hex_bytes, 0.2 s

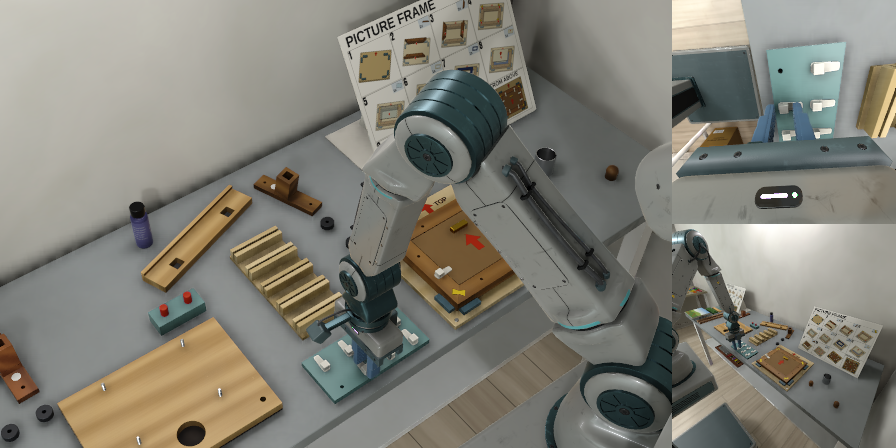R 48 1191 811, 0 100 0, -60 0 80, 23. Base. Camera 1224, 0 73 68, 100 0 0

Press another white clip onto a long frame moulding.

8047FE825800800800CA7800800800
